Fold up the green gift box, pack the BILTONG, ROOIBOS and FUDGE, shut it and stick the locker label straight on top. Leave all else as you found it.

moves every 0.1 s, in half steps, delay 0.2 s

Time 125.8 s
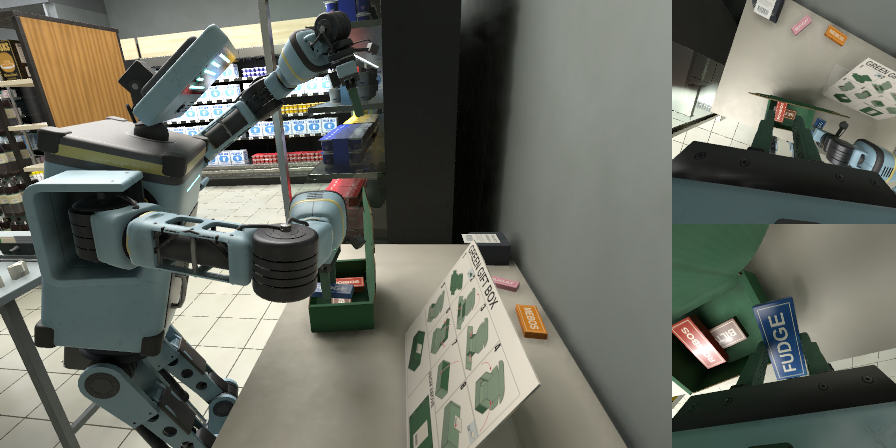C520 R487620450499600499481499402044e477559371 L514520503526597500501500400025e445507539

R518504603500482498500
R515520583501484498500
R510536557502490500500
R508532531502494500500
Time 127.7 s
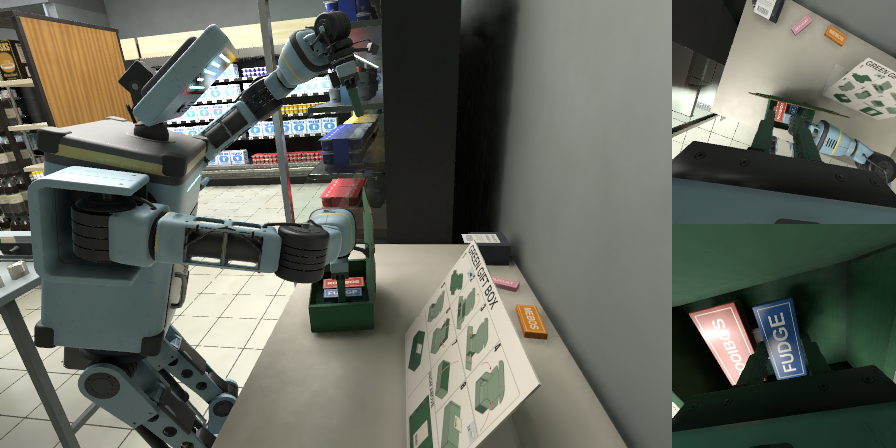C520 R493644479500600500500500400044e478572405 L514520503526597500501500400025e445507539

hold
hold
hold
hold
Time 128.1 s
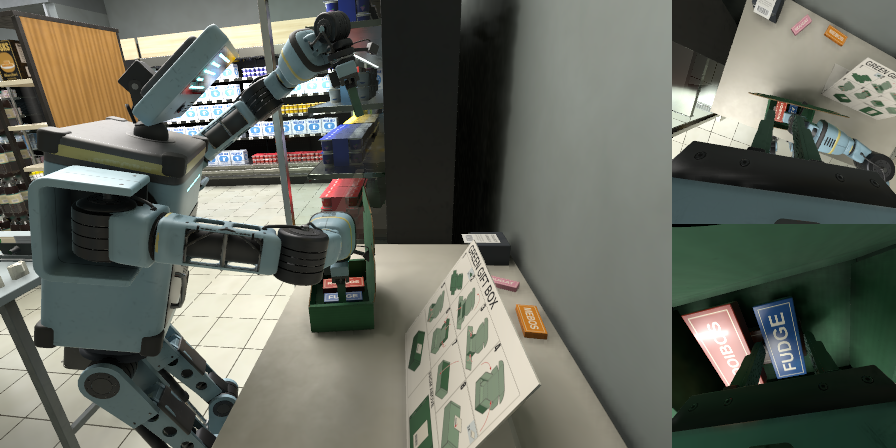C520 R493646479500600500500500400060e478573405 L514520503526596500501500400025e445507539

hold
R500464500 L493522514489480505537e497502528
R500428500 L488544528476458512500e493518555
R500414502 L484554535471452516500e498532565
R498420500500500500503 L484556533471452516500e494538567
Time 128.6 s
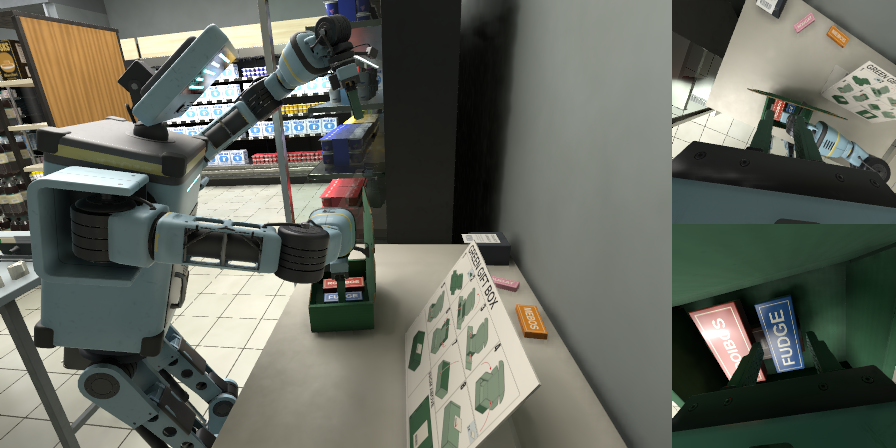C520 R493640479500600500500500400060e478572405 L513523504524597497512494401035e444507541

R500422500 L485552531470452514500e490536568
R500428498 L485548529472452513500
R500430500 L485550531473452515500
R498434500500504502500 L486556533471452516500
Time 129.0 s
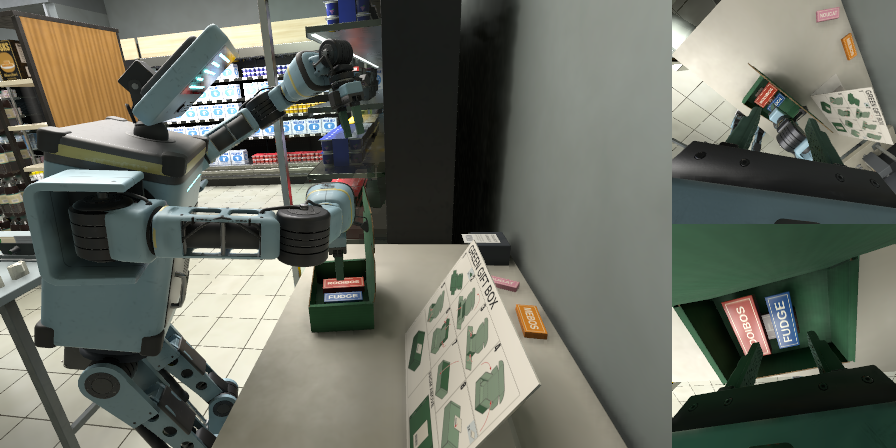C520 R493622479501600501500501400063e480562403 L510534511517597483548477415062e443515556

R500430500510522506500 L486552533471452516500
R500430500517542510500 L484550533473452515500
R500432498519550512500 L485550531473452515500
R500430500521552511500 L485552531473452515500
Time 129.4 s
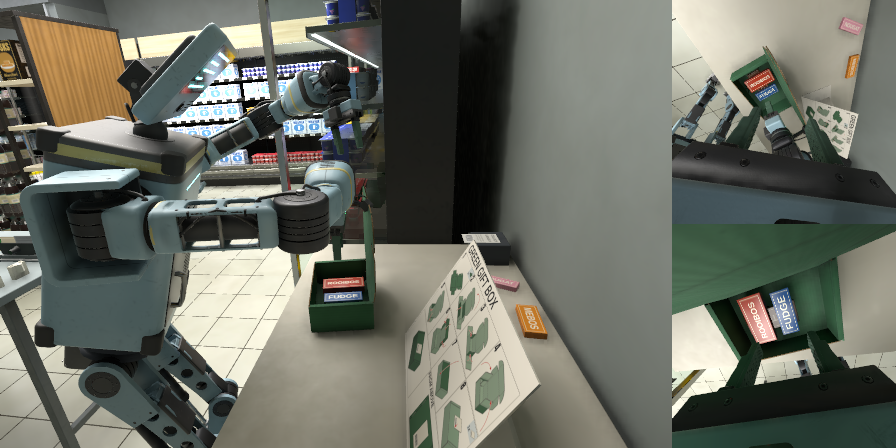C520 R493607479498600505488505401063e481555401 L506546519515593468578469445062e438525570

R500432498521552511500 L485552531470452514500
R500432494521550511500 L484552533470452514500e452536553
R500434484521550511500 L484552533473454515500
R501440471521552511500 L485550531473454515500
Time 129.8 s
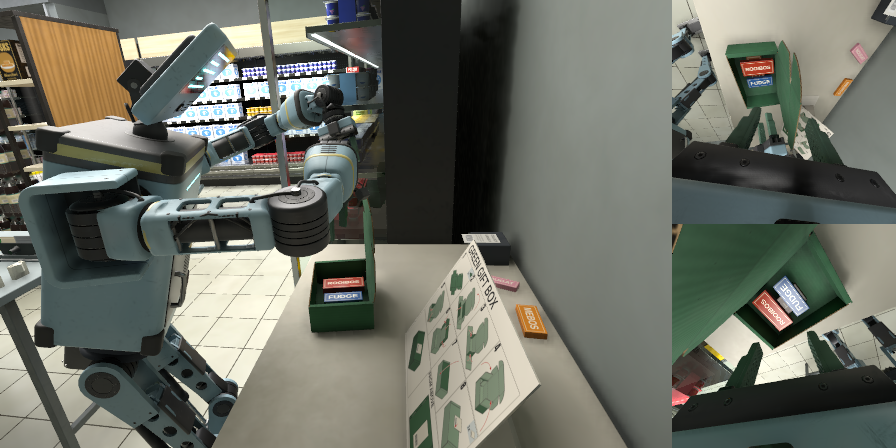C520 R493592478495597523450517415063e481551392 L503558525520587454594470484062e430535583

R503450456521552511500 L485550531472452513500
R505464445523550511500 L485552531472452513500
R505478437521550511500e472506406 L486556526473452515500
R504488433521550511500e464508406 L489558521473454515500
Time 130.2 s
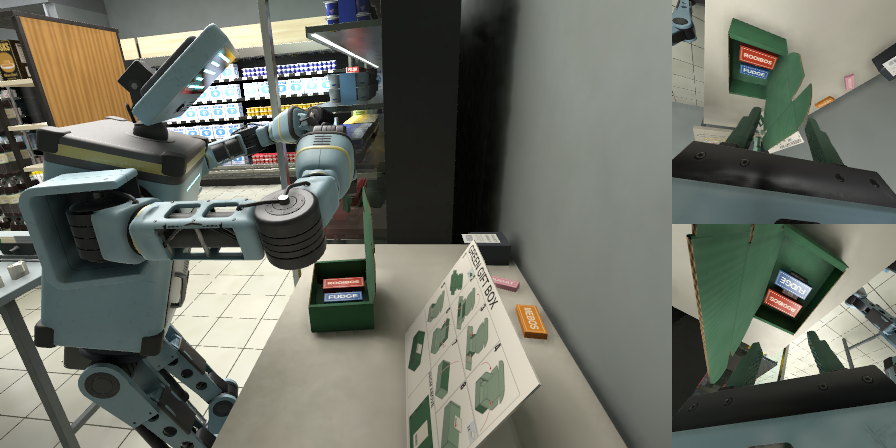C520 R494580471500592540420524445063e479550379 L500569532529579445595482525062e418543593

R505496431521550511500 L495560514478464512500
R505498431521550511500 L499554504485476506500
R505502431522552513500 L498538500493488504500
R505500431521552511500
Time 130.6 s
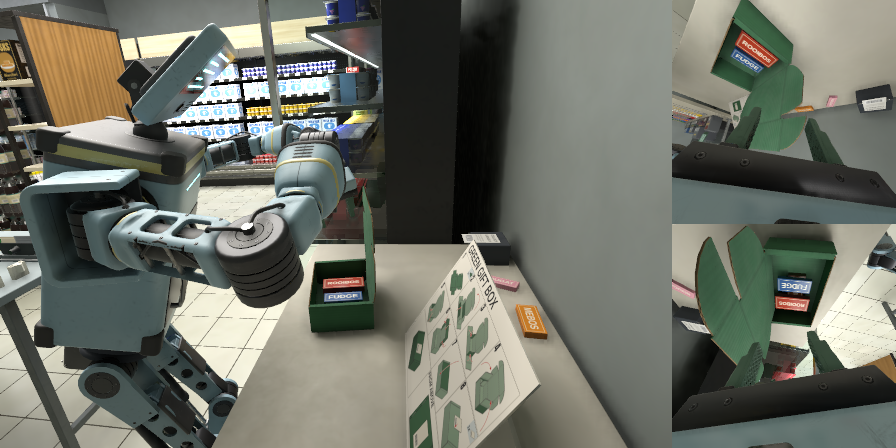C520 R495577456511584552404522484063e471552358 L498582536539571442584498554062e407549598

R505502431521550511500
R506502433521550511500
R506508433521550511500
R505516439519548510500
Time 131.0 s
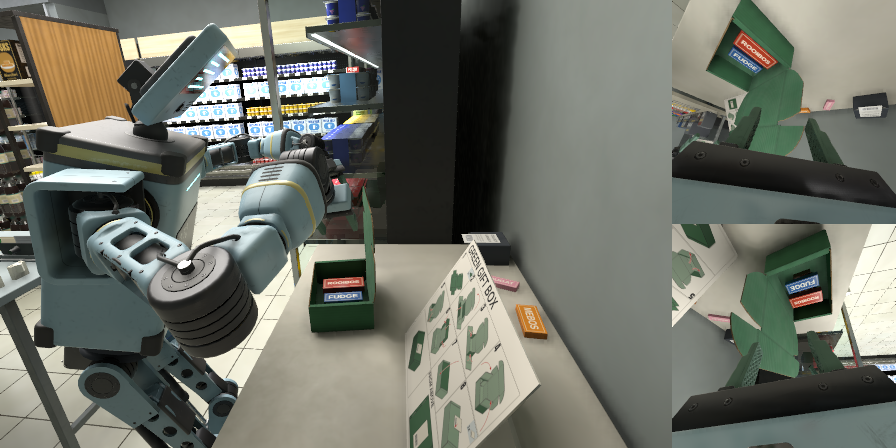C520 R496577441526577559404513525063e459555340 L498585536540571442582500557062e406551599

R503534462514536507500
R502546485509520504500
R501538496505510503500
R502520500
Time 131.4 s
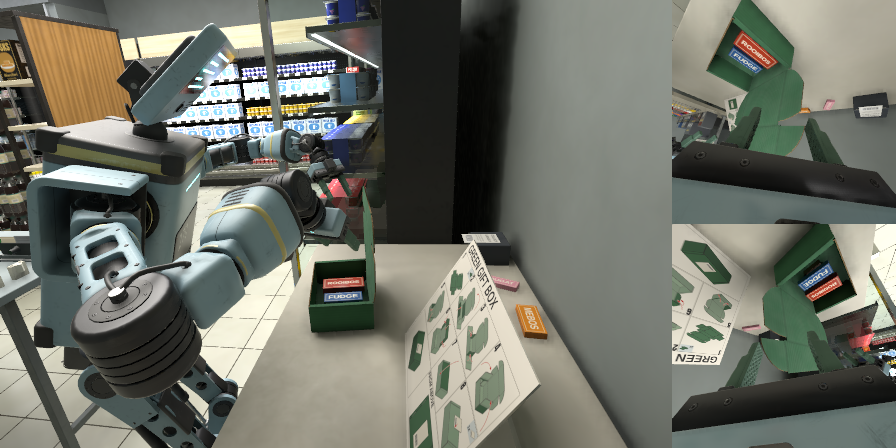C520 R497581430539571558415503553063e445556329 L498585536540571442582500557062e406551599

R500508500500502500500
hold
hold
hold
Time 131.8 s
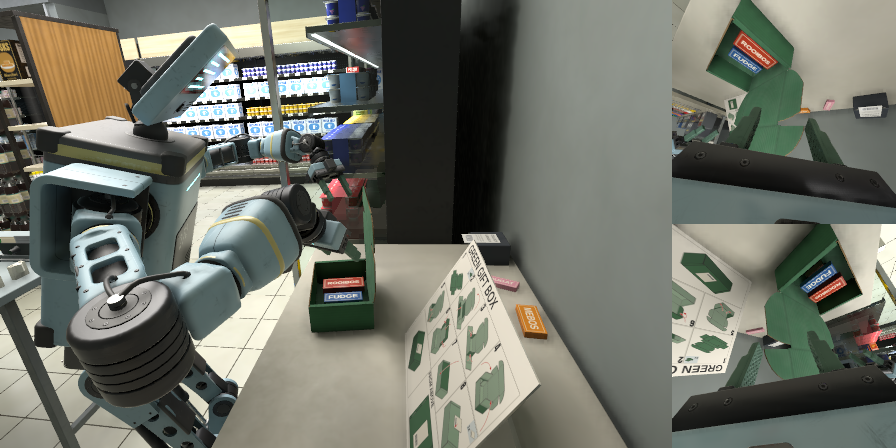C520 R497587430541570558418500557063e444558328 L498585536540571442582500557062e406551599

hold
hold
L500500498
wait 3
R532508511e523500517 L533510485500498500500
R564518525 L565522471
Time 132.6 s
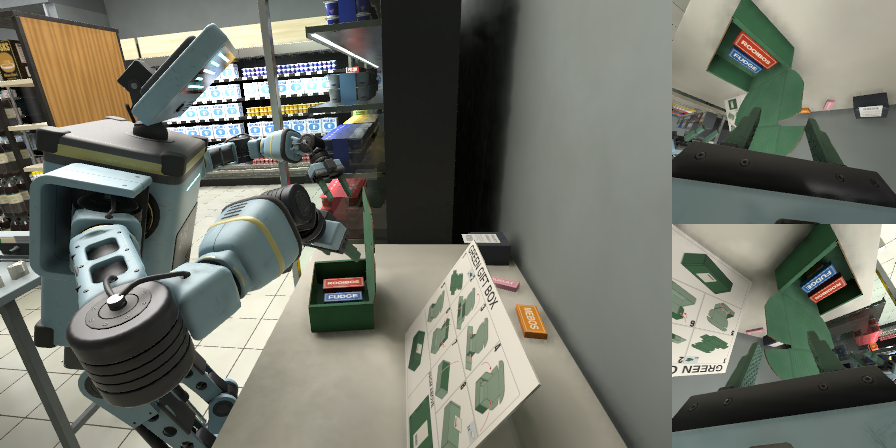C520 R497587430541571558418500557063e444558328 L498585536540571442582500557062e406551599

R573530535 L575534461
R562538542500500502500 L565538457e563508463
R545544548 L549546450
R533544547500500500475 L535546450501498498475
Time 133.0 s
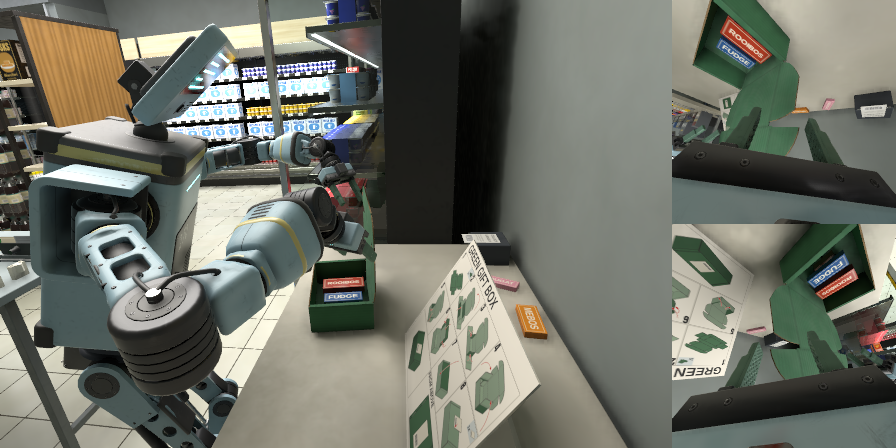C520 R507590435540571558418500557063e451561334 L509589531540571442582501557062e416553594

R511530536 L511532462
R489510521500502498460 L490510478500500498461
R481498513500504498473 L480498486500498500500
R482498511500506500500 L483498488500494500500
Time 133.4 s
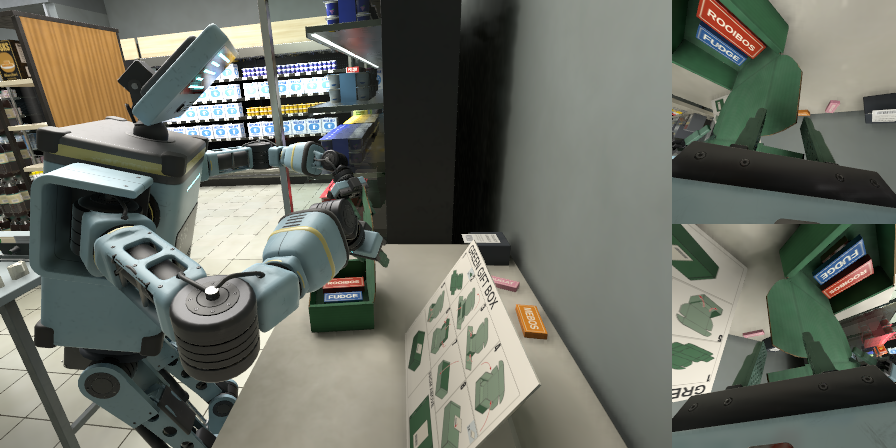C520 R515599444539571558418499557044e459566343 L517598521541571443582500558042e426556588

R488500509500508500500 L489500488500492500500
R487502514500508500500 L488500486500492500500
R487502514500518500500 L489500488500480500500
R489502513500530500500 L489500488500468500500
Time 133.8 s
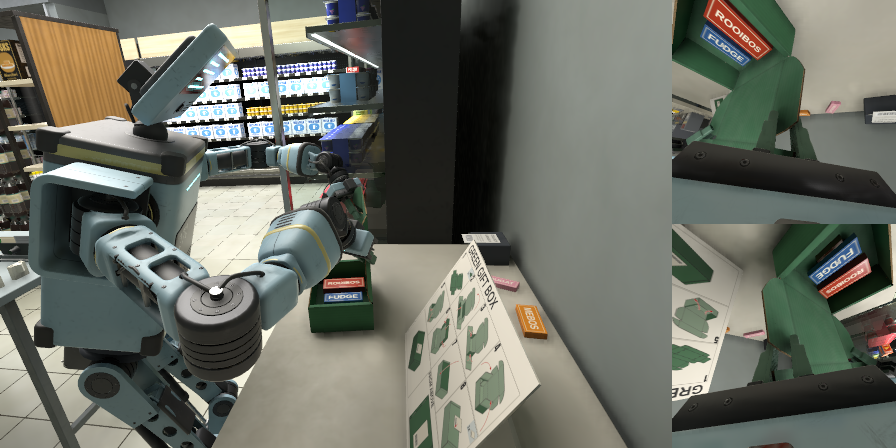C520 R511599446542571556420500560018e460567344 L513598519543571444580500560018e424555589

R489502513502536500503 L490500486500464500500
R491502515502538500500e523512535 L492500485500464500503e502480500
R491502515500538502500 L491500488500464500500e505486497
R489502515500536502503 L491500488500462500504e511498493
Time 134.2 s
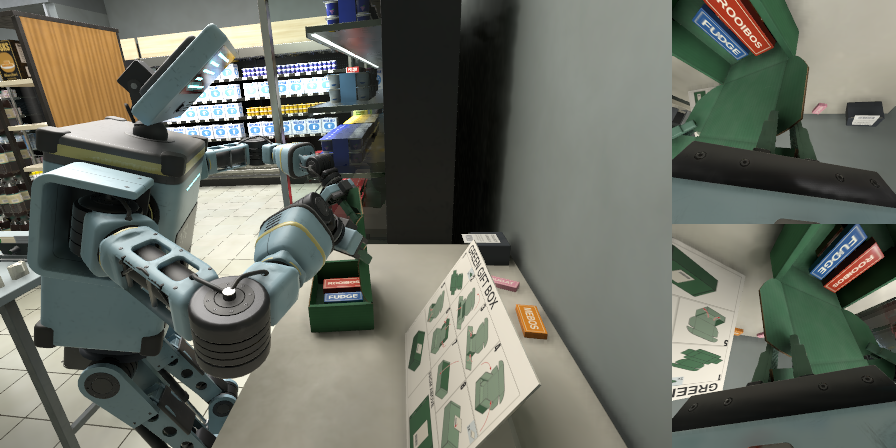C520 R509599448553571547433501575022e462569348 L511598517553571454566500575018e422551590

R492500518502538500500 L494502485500460500500e519506487
R494500518502542500500 L495502481500458500500e530510478
R496500517500544500500 L497500480500458500500e536510472
R496502517500544500500 L498500482500458500500e541508467
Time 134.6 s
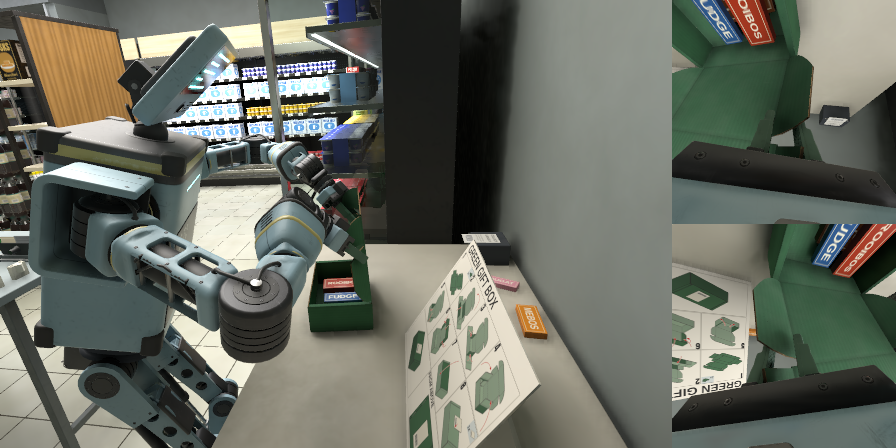C520 R507599450564571530457500590026e468572357 L509598515564571471542500591027e424550589

R496502517500542500500e529492575 L498500482500456500500e544508460
R494502518500540500500e528470569 L497500480500460500497e545506456
R498500523500526500500e524464556 L498500474500474500497e538502462
R498500532e519466543 L500500467
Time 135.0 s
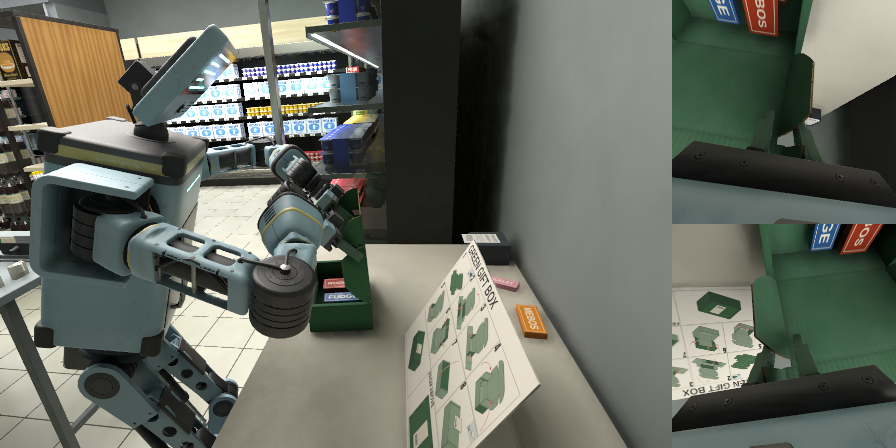C520 R506599453570571508488500599026e474573373 L508598512570571492511500599027e432552583

R500500533e513474534 L500500467
R500498531e509480529 L500500469
R499498529502498500497e506482523 L498500469
R498498523502496500500e505484513 L496500476
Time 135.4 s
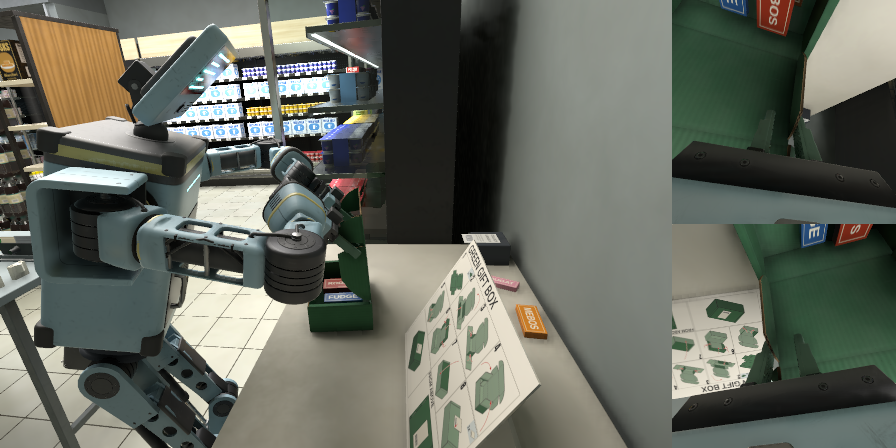C520 R506599457570571499501500600028e478566382 L508598508570571501499500600026e438553576

Re504490507 L497500478
hold
hold
R495500487502472501521 L494500508498530500523
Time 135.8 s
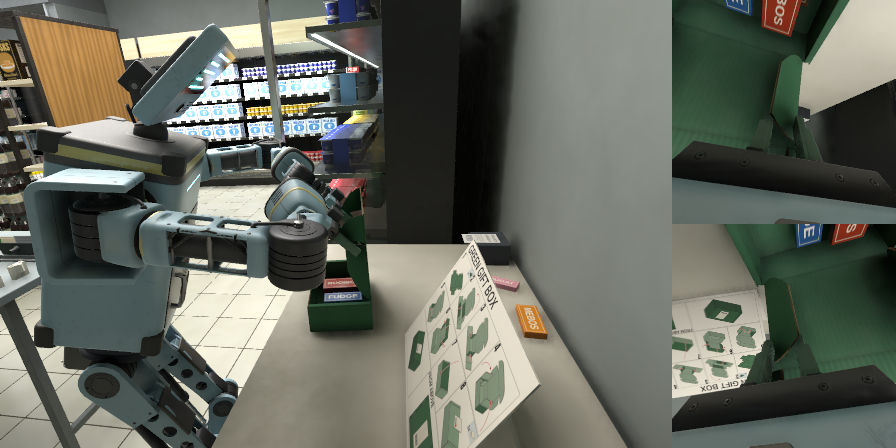C520 R506599460571571498502501600029e479563385 L508598505571571503497499600027e440553574

R493500463502448501500 L490502533498554500500
R492500444502442500500 L491502554498560500500
R489500441500444500500 L490500558498556500506
R477500450500456500494e446482392 L480498552498542500500e428482551
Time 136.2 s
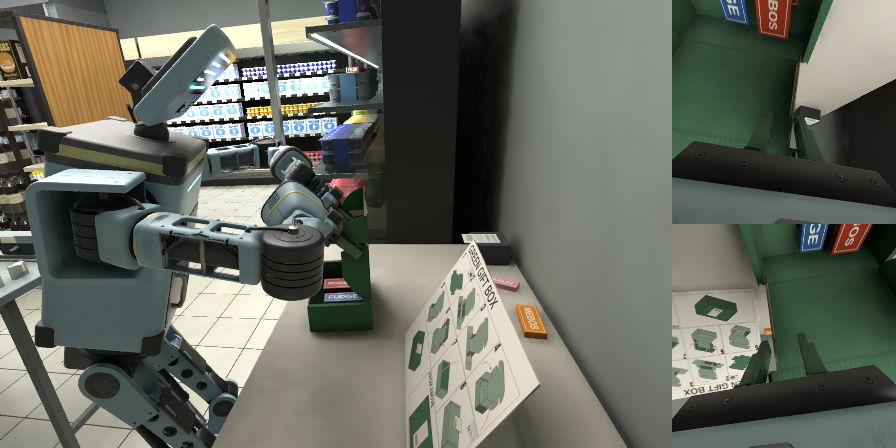C520 R505599457569571511484500599046e477562374 L508598509570571489516499599038e433553582

R467500459500470500500 L466498544500530500500e438484538
R460500463500476500500 L458500537500524500500e440490534
R464502464500476502494 L462502536500524500494e445494528
R487502466500472502500 L488502534500528500500e469488514
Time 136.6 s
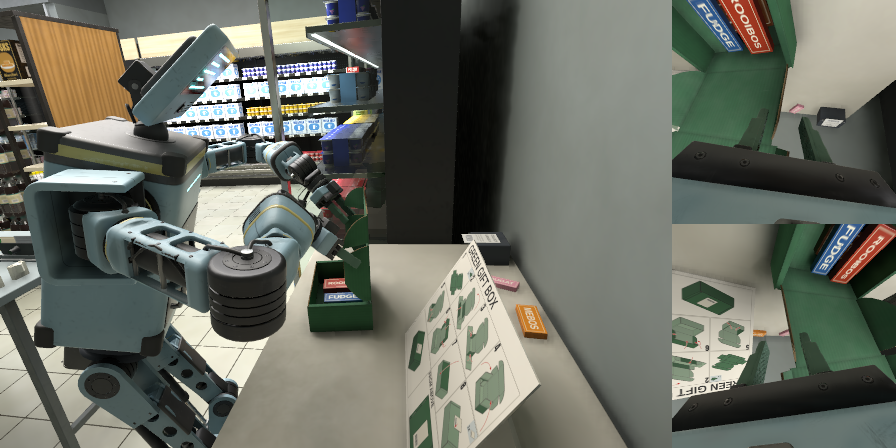C520 R501599445562571533452500588044e466559350 L503598519563571467547500588044e417550594

R514500467500468500500 L514502531500534502500
R527502468498464500500 L529500532500536502500
R527502468498462500500 L528502530500536500500
R526502479504462499518 L526506520496538499518e520536491
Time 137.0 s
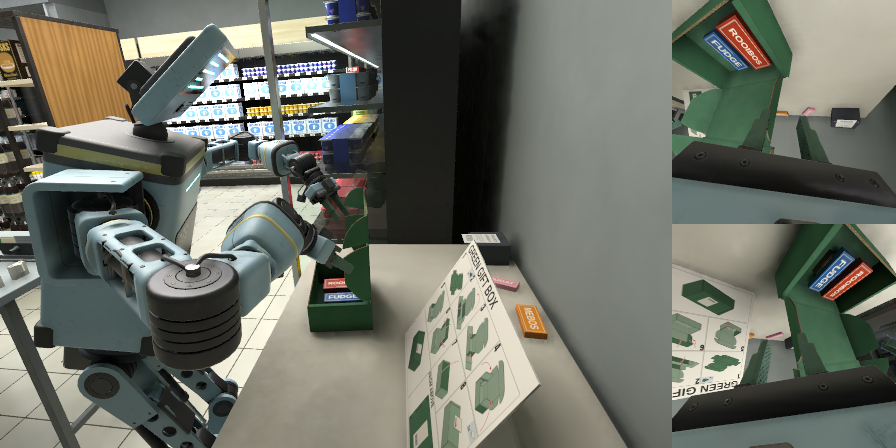C520 R497599438554571546435500576038e455557337 L500598527554571455564500576038e409548598

R524510496512462497500e484492485 L523512502489540497500e527554485
R524516506516462496500e495496497 L521518493484538496500e534554479
R523516509516464496500 L522516490484536496500
R521516509514466497500 L520516491486534495500
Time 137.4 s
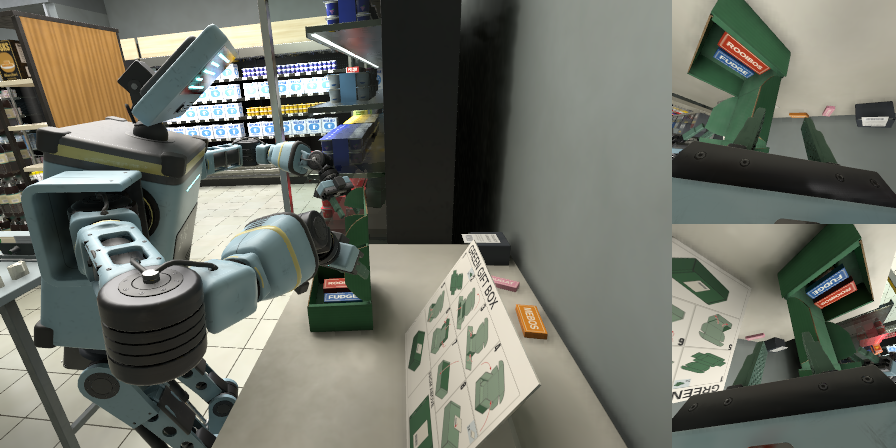C520 R503600434538569562416498554056e449554331 L505599531539568439583502555056e414555595

R518516508514466497500e511534512 L518518489487534497500
R519514510515464494500e513552517 L520516491484534496500
R521518509517460494500e519558526 L524518490484538496500
R519514510516464496500 L520516491486534495500
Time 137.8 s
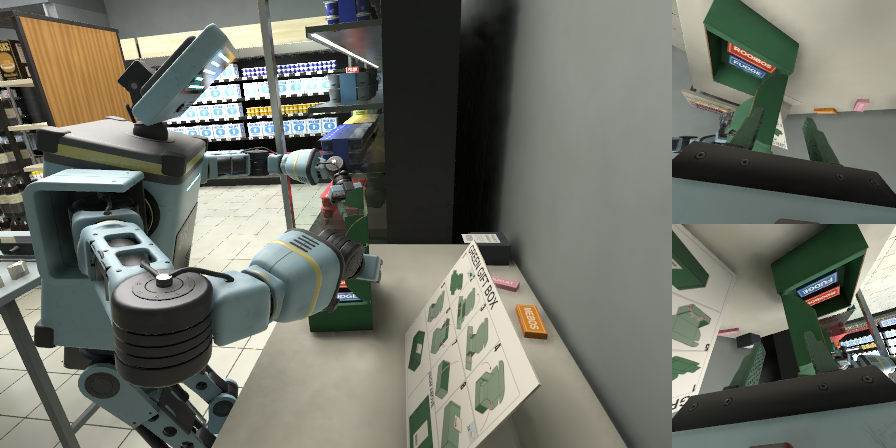C520 R508604436522560577405496531056e450558332 L510602529523560423595504531056e423563589

R512510507512478497500 L513512493491522498500
R505502505505490497500 L505504497496510499500
R498500500502496500500
R498500500
